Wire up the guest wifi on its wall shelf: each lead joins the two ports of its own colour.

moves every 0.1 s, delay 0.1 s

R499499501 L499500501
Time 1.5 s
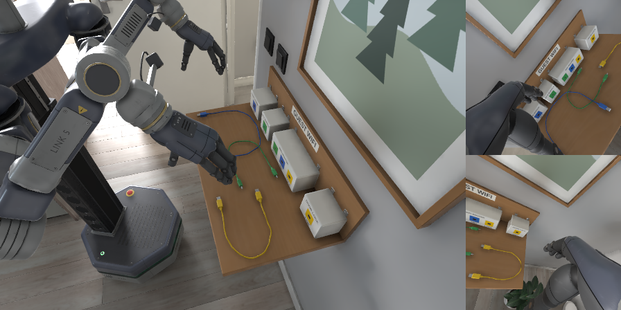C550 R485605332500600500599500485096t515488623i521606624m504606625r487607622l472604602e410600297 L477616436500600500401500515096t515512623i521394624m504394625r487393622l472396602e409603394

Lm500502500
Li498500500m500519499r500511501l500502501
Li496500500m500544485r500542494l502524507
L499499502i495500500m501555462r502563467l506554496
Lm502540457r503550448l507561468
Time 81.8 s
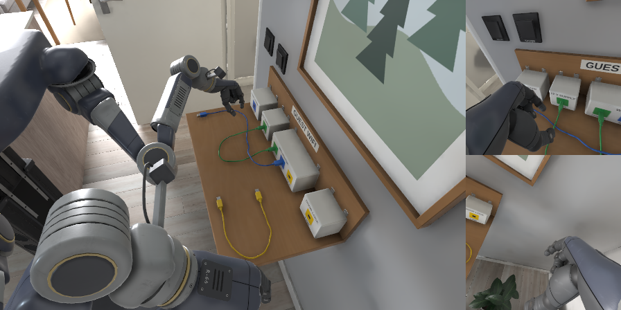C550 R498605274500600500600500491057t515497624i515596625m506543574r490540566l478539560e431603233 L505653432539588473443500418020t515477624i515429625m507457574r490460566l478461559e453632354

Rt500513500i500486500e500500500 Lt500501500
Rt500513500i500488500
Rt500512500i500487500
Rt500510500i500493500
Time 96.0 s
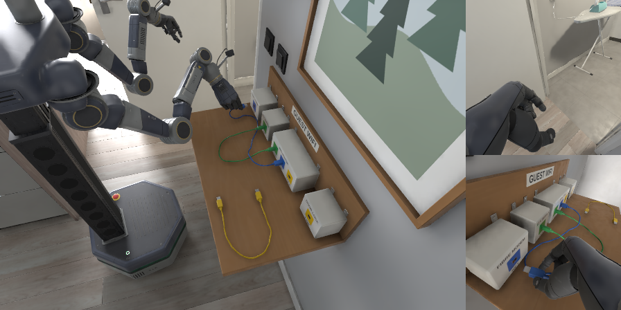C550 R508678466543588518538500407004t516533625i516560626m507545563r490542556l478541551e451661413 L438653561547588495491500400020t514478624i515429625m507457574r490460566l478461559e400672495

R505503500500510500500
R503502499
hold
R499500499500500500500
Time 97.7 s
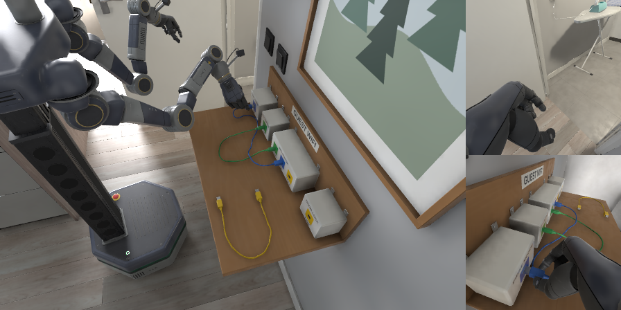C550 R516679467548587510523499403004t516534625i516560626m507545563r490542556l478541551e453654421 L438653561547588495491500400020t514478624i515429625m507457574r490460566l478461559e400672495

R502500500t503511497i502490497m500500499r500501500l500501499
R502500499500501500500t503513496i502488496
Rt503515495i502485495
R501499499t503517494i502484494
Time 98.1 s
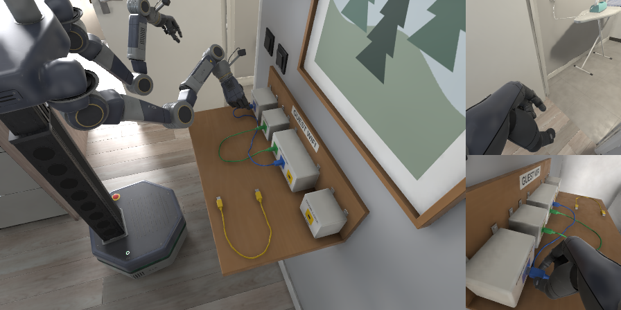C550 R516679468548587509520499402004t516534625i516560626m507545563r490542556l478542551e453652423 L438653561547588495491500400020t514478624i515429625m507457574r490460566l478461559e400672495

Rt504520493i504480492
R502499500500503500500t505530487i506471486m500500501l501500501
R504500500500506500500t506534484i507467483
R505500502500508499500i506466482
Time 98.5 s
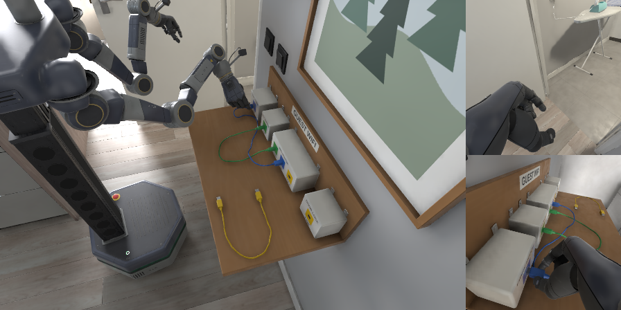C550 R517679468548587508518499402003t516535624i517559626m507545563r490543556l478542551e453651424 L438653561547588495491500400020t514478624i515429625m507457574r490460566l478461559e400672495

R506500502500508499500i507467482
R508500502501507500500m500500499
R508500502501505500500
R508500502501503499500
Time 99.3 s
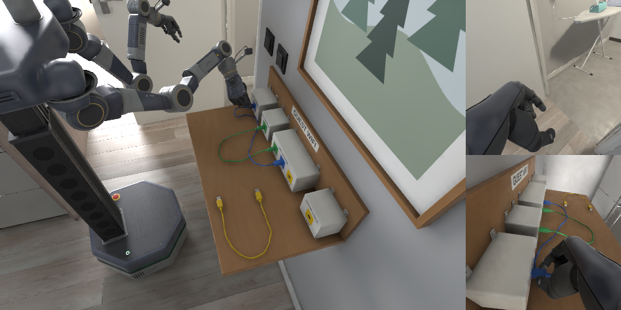C550 R519679469548588500504498400001t512537623i515561626m507545562r490543556l478542551e453642432 L438653561547588495490500400020t514478624i515429625m507457574r490460566l478461559e400672495

Rt507531485
R506499502
hold
hold
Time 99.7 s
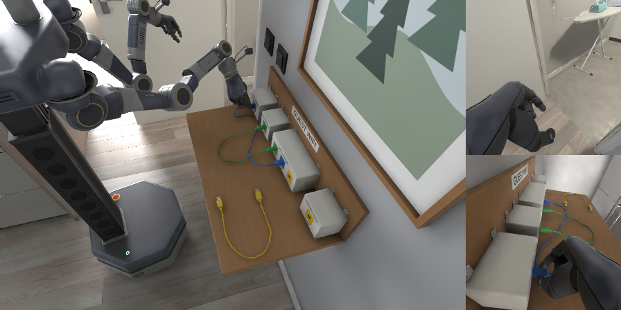C550 R519679469548588500503498400000t510539623i515562626m507545562r490543556l478542551e453641432 L438653561547588495490500400020t514478624i515429625m507457574r490460566l478461559e400672495

hold
R503500500500495499500
R500500497500492499500t510526488i507467484
R499500496501492499500t509523490i506470487
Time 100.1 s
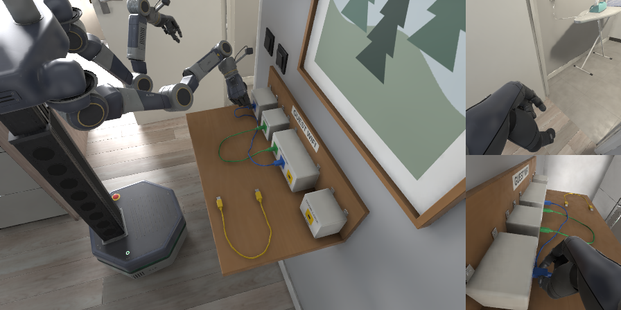C550 R519679469548587501506498400000t510539623i515562626m507545562r490543556l478542551e453643431 L438653561547588495491500400020t514478624i515429625m507457574r490460566l478461559e400672495

R498500495501494500500t507522491i505472488
R498500495500496500500t506521491i505474489
Rt505521492i504475490
Rt504521492i504477491
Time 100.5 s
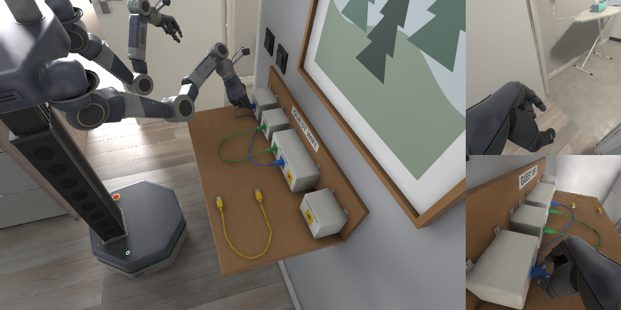C550 R519679469549587506515499401002t513536624i516561626m507545562r490543556l478542551e453649426 L438653561547588495491500400020t514478624i515429625m507457574r490460566l478461559e400672495

R499499498i502478491
Rt501516494i496483493
Rt500506498i497494498
Rt501500500i501501500
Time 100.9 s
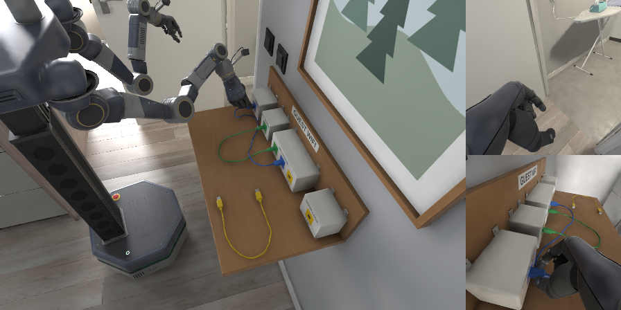C550 R518680468549587506515499401002t514535624i520560626m507545562r490543556l478542551e453649426 L438653561547588495491500400020t514478624i515429625m507457574r490460566l478461559e400672495

Rt501498500i502502500
Rt501497500i501503500
Rt501497500i502504500
Rt501489500i499510500m500499505r500499502l500498504
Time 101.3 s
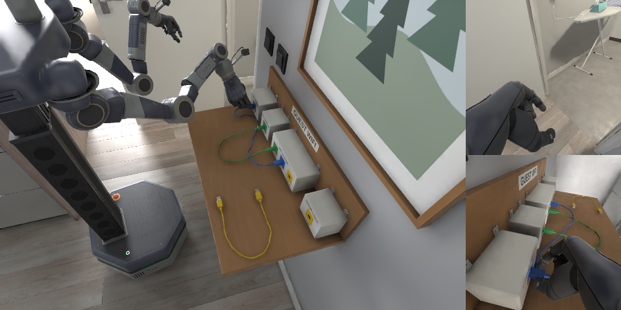C550 R518679468549587506515499401007t514532624i521563626m507545562r490543556l478542551e453649425 L438653561547588495491500400020t514478624i515429625m507457574r490460566l478461559e400672495

Rt501491500i497508500m500499506r500498506l500499503
Rm500500506r500499504l501498505
Rt500498500i496501500m499500506l501499502
Ri497500499m499500506r500500502l500500502
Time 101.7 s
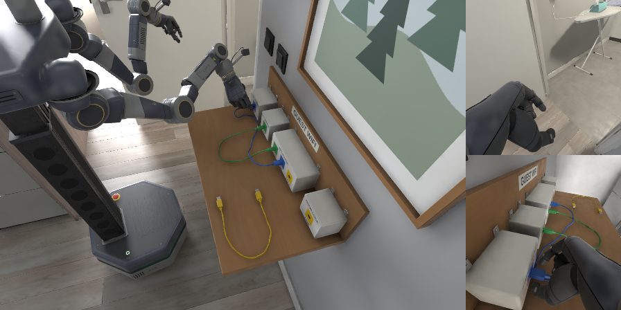C550 R518680468549587506515499401020t515523624i518571626m507544569r490541561l478540555e453649425 L438653561547588495491500400020t514478624i515429625m507457574r490460566l478461559e400672495

R500498499l500500502
R499495498i499500500m500500502r500500502
R496488492i499500500r500500502
R493482486500498500500r500500502l501500502
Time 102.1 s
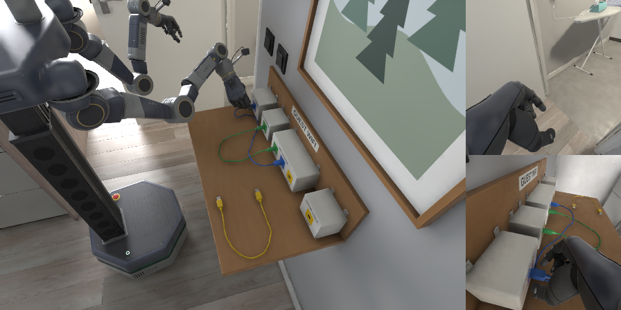C550 R518679468549587506515499401020t515522624i516571625m506544574r490541563l478540557e453649425 L438653561547588495491500400020t514478624i515429625m507457574r490460566l478461559e400672495

R494482479500493500500r500500502e498519482
R496485472500488500500e492528476
R498490464500485500500r500499501l500500501e492531466
R500494459500483500500r500499501
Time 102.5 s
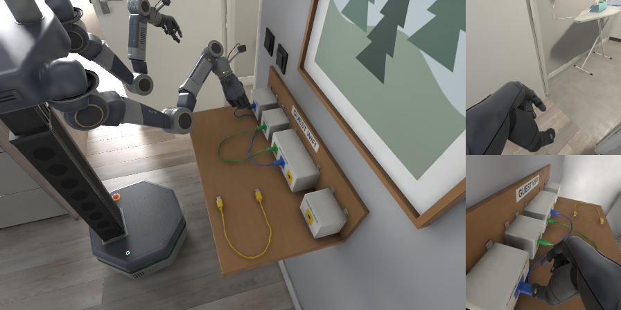C550 R516671458547587513528499404020t515522624i515571625m506544574r490541565l479539559e452661413 L438653561547588495490500400020t514478624i515429625m507457574r490460566l478461559e400672495

R501496457500482500500
R501497458500481500500
R501498458500481500500
R502499458500482500500
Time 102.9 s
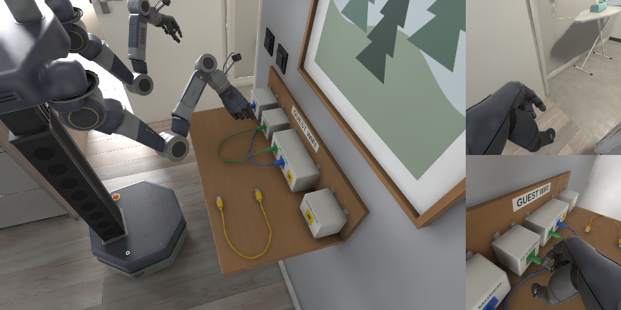C550 R516670443542587524550499413020t515522624i515571625m506544574r490540566l478539559e448669399 L438653561547588495490500400020t514478624i515429625m507457574r490460566l478461559e400672495

R502500458500482500500
R503500459500482500500
R503501459500481500500
R503501459499481500500
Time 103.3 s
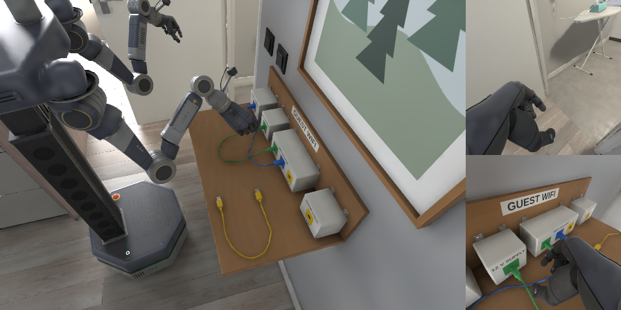C550 R517670425534587535572500430020t515522624i515571625m506544574r490540566l478539559e438677385 L438653561547588495490500400020t514478624i515429625m507457574r490460566l478461559e400672495

R503501458499482500500e485506480
R503501458500482500500e489503481
R503502459500481501500
R503502459499481500500
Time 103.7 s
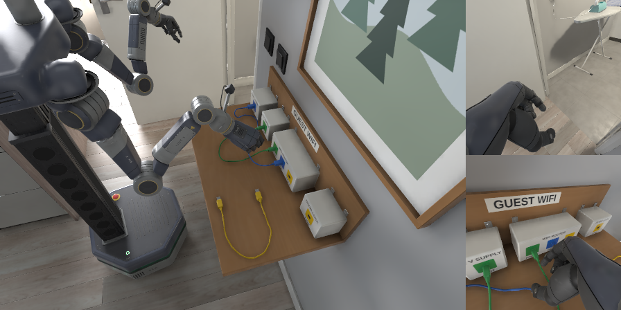C550 R518671407523588542588500453020t515522624i515571625m506544574r490540566l478539559e431680376 L438653561547588495490500400020t514478624i515429625m507457574r490460566l478461559e400672495

R503502459499481500500
R503503460500481500500
R503503460500481500500
R503504460500482500500
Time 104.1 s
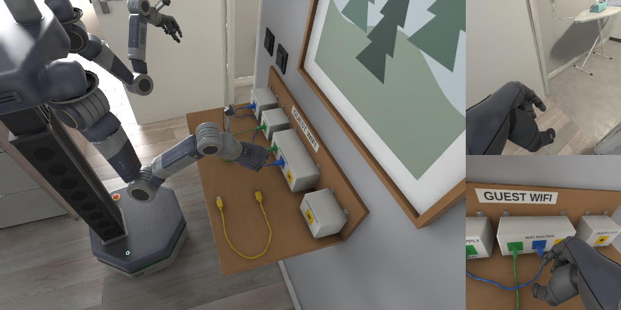C550 R520672390509588547598500480020t515522624i515571625m506544574r490540566l478539559e431679369 L438653561547588495490500400020t514478624i515429625m507457574r490460566l478461559e400672495

R502505461500482500500
R502507463499482500500
R501508468499484499500
R500510474500487500500
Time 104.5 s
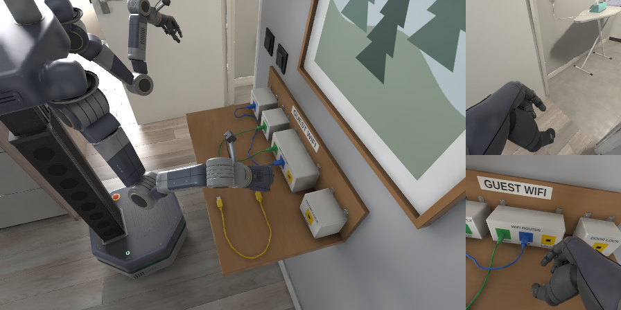C550 R520674373496588547600500507020t515522624i515571625m506544574r490540566l478539559e436674361 L438653561547588495490500400020t514478624i515429625m507457574r490460566l478461559e400672495

R500509480500491500500
R500506485499494500500
R499502492499497500500
hold
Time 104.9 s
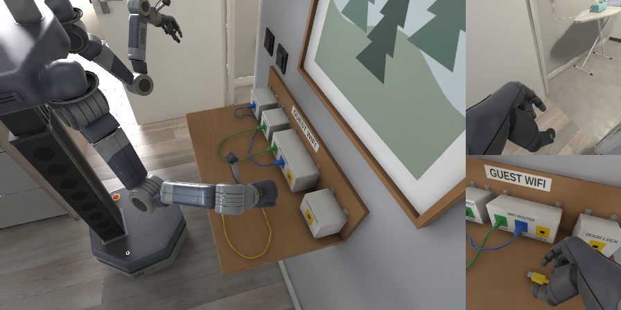C550 R521678363489588546597500522020t515522624i515571625m506544574r490540566l478539559e439671356 L438653561547588495491500400020t514478624i515429625m507457574r490460566l478461559e400672495

hold
hold
hold
hold
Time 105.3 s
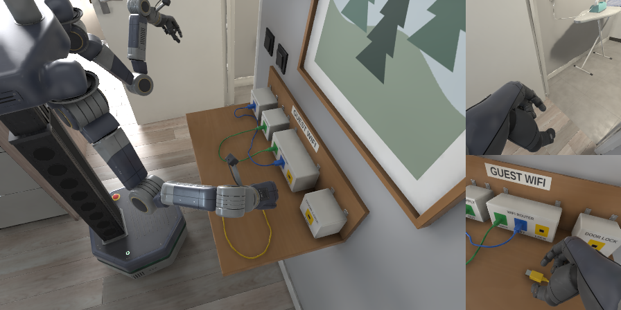C550 R521678363489588546597501523020t515522624i515571625m506544574r490540566l478539559e439671356 L438653561547588495491500400020t514478624i515429625m507457574r490460566l478461559e400672495

R500500500
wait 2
R499499501
hold
R500500501
R502506501
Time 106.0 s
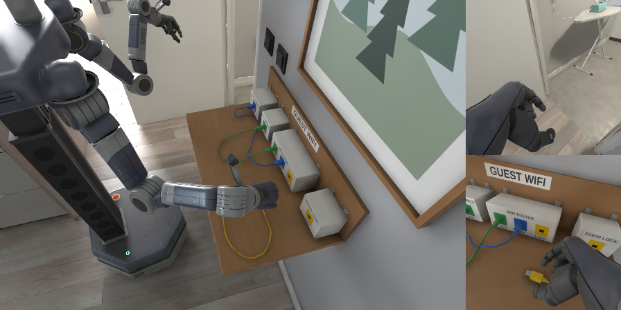C550 R521679363489588546597501523020t515522624i515571625m506544574r490540566l478539559e439671356 L438653561547588495491500400020t514478624i515429625m507457574r490460566l478461559e400672495

R504512502500500499500t500504500i500496500
R503514502i500497500
R501514501t501510498i501491498m500500498r500500498l501500498
R500512501t500501500i500498500m500500501r500501500l501500500
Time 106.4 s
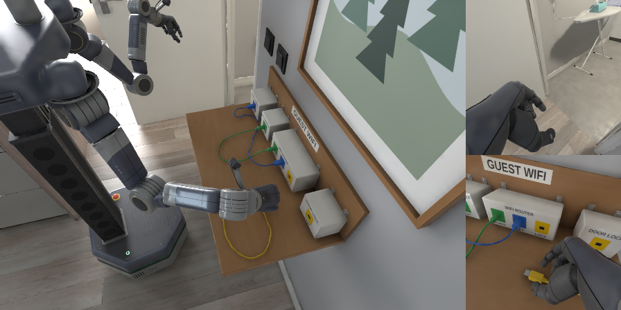C550 R523685363489588546597500523013t515527624i516567625m506544573r490540566l479539559e438672357 L438653561547588495491500400020t514478624i515429625m507457574r490460566l478461559e400672495

R499509501t500506499i500494499m500500499r500500499l500500499
R499505500t499499501i499501501m500500501r500500501l500500501
R498503500t500502501i500498501m500500501
Rt500502501i500498501
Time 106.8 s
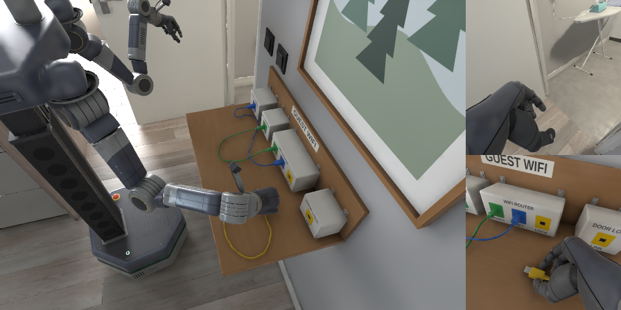C550 R523688363489588546597500523009t515530624i515565625m506543573r490540565l479539559e437672358 L438653561547588495491500400020t514478624i515429625m507457574r490460566l478461559e400672495

Rt500504500i500495500
Rt499505500i500494500
Rt499505500i500494500
R500499501t500504499i501496499
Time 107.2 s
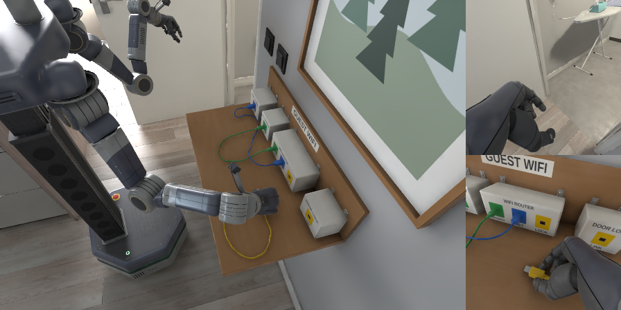C550 R523688363489588546597500523005t515532625i515561626m506543574r490540566l479539559e437673358 L438653561547588495491500400020t514478624i515429625m507457574r490460566l478461559e400672495

R499497500t501511496i502489496m500500497r500500498l500500498
R499491500501503500500t502518493i503483493r500500497
R500485499501506499500t501511496i502490496m500500497l501500497
R499483498500511499500t500508497i501492497m500500497r500500497e495502500
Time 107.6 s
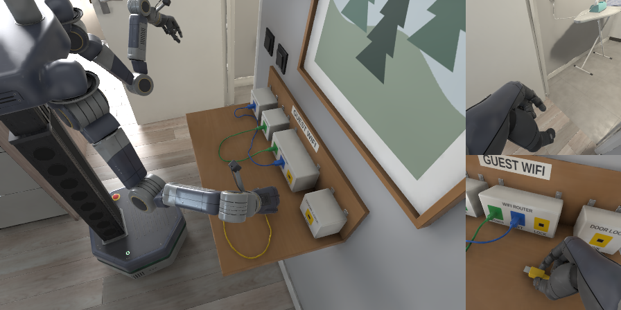C550 R523685363491588547598500520003t516534624i516559625m506544572r490540564l479539558e437672358 L438653561547588495491500400020t514478624i515429625m507457574r490460566l478461559e400672495

R499483498500516500500m500500497r500500497l501501498
R500483497500518500500m500500497l500500498
R502483496500518500500t501509498m500500497r500500497l500500498
R504486493500519500500
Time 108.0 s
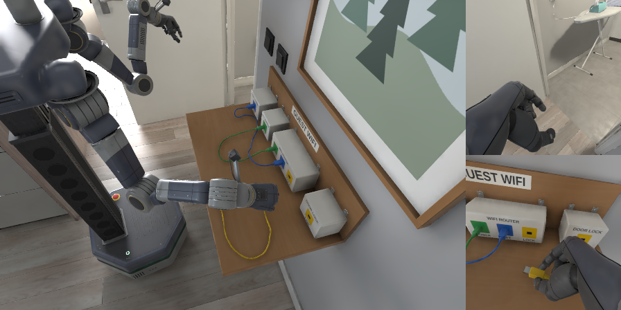C550 R524678362502588547600499497004t515533624i516559625m506544568r490540561l479540555e435674359 L438653561547588496491500400020t514478624i515429625m507457574r490460566l478461559e400672495

R506489490500519500500m500500497r500501497l500501498
R507492489500519500500
R509494488500519500500m500500497r500501498l500501498
R509496487500519500500
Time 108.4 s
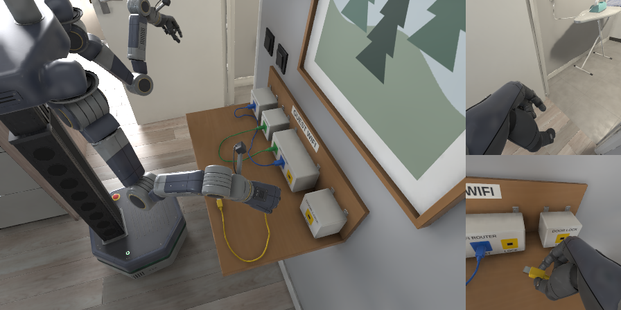C550 R528674357517588544594500465004t515533624i516560625m507544565r490541558l478541552e435675361 L438653561547588495491500400020t514478624i515429625m507457574r490460566l478461559e400672495

R509496487499519500500
R509498488499519500500m500501499r500501499l500501499
R509499488500519499500
R509501488500519500500
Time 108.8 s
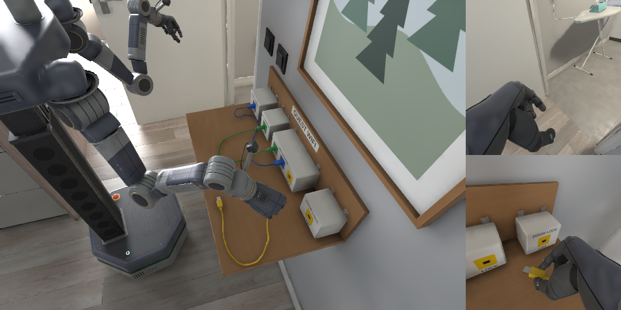C550 R533673351529588537580500440004t515533624i516560625m507545563r490542556l478542551e436675363 L438653561547588495491500400020t514478624i515429625m507457574r490460566l478461559e400672495

R509501487500519500500t502509498r499502499
R509501488500519500500
R509502489500519500500
R510504489499519500500e508496501
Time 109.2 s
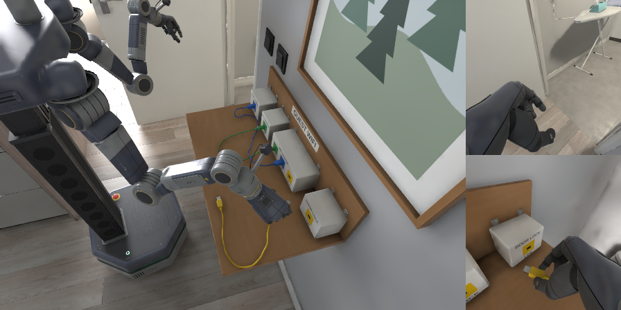C550 R537674346537588529562500422004t516533624i516560625m507545563r490543556l478542551e438675365 L438653561547588496491500400020t514478624i515429625m507457574r490460566l478461559e400672495

R510505490499519500500
R508507491500519500500
R507509493500518499500
R506508494500514499500
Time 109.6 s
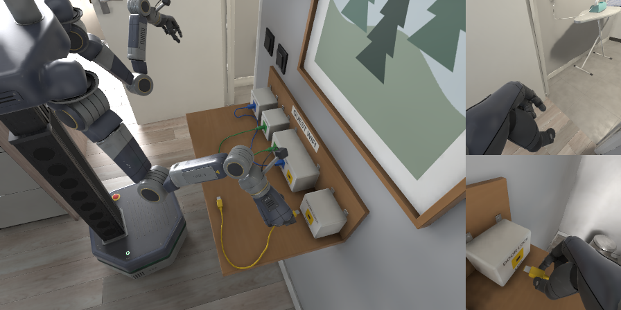C550 R542678341544588516534500406004t516533625i516560625m507545563r490543556l478542551e442673367 L438653561547588496491500400020t514478624i515429625m507457574r490460566l478461559e400672495

R505506496500509500500
R502503498
R500501499499502500500
R499499500
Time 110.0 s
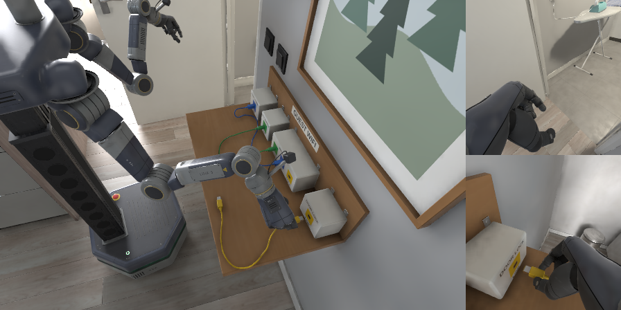C550 R544680339546588512526500404004t516533625i516560625m507545563r490543556l478542551e444672367 L438653561547588495491500400020t514478624i515429625m507457574r490460566l478461559e400672495

R499499501500500500500
hold
hold
R504498501501499500500
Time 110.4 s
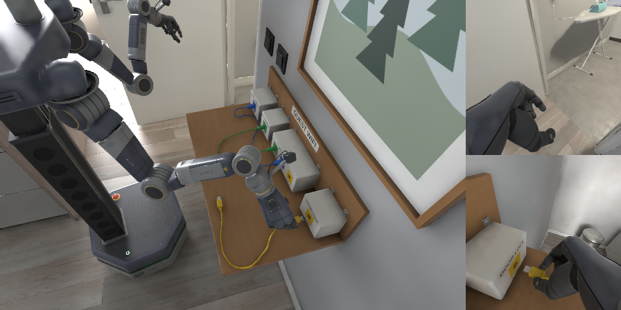C550 R544680339546588511526499403004t516533625i516560625m507545563r490543556l478542551e444672367 L438653561547588495491500400020t514478624i515429625m507457574r490460566l478461559e400672495

R508498502502499501500
R509498502502499501500
R506499502
R504499502
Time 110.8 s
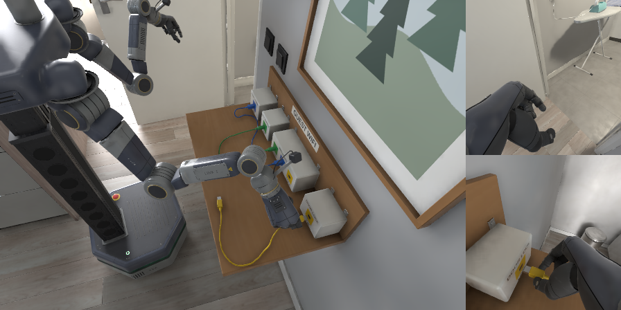C550 R548680340544588514527502404004t516533625i516560625m507545563r490543556l478542551e447670367 L438653561547588495491500400020t514478624i515429625m507457574r490460566l478461559e400672495

R503499501
R503498501500501500500
R502498501500502500500
R502498502500503499500
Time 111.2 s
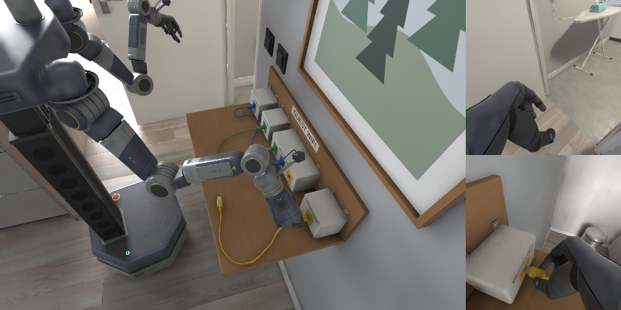C550 R550679341544589514526502404004t516533624i516560625m507545563r490543556l478542551e448669367 L438653561547588495491500400020t514478624i515429625m507457574r490460566l478461559e400672495

R503499502500504499500
R502499502500503500500t502510497
Rt503512496i502489496
Rt503514495i502487495
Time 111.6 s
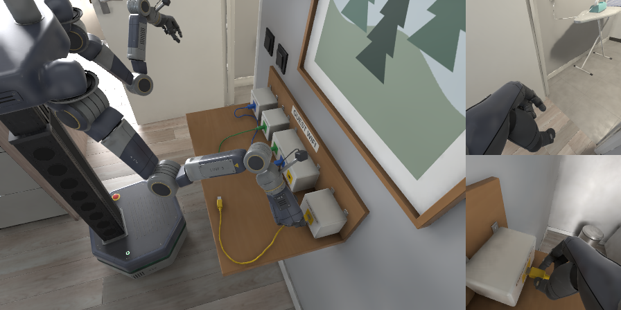C550 R550679341545588512522502402004t515534624i516560625m507545563r490543556l478542551e450668368 L438653561547588495491500400020t514478624i515429625m507457574r490460566l478461559e400672495

Rt503515495i502485495
Rt504520492i504480492
R501500502500503500500t505530486i506470486r500500501
R503500503500507500500t505532485i506468484
R505499504500508499500i505467483
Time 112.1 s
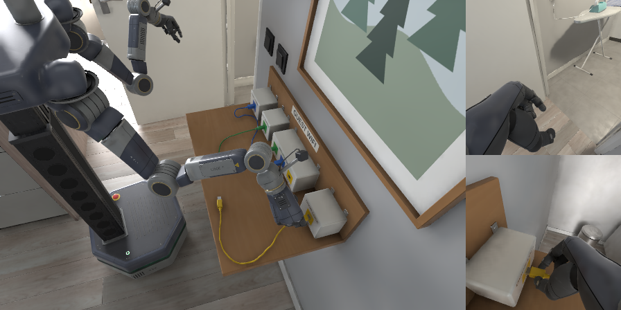C550 R551680341545589510518502402002t515536623i516560625m507545563r490543556l478542551e451667368 L438653561547588496491500400020t514478624i515429625m507457574r490460566l478461559e400672495

R506499505500508499500t507531485r500500499
R506500506500506500500
R507500506500504500500
R507499506500502499500
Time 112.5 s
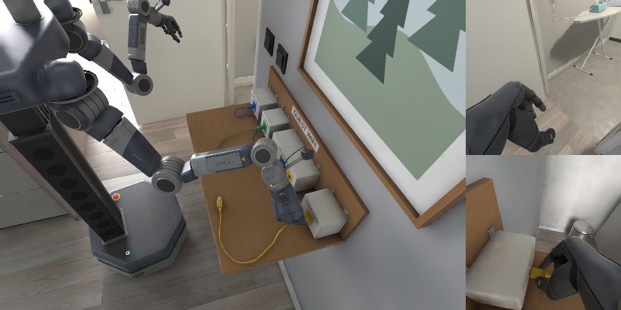C550 R552679342546589505508502400001t512536623i516560625m507545563r490543556l478542551e453665370 L438653561547588495490500400020t514478624i515429625m507457574r490460566l478461559e400672495

R506498505
R505499505
R505500506t511530486
hold
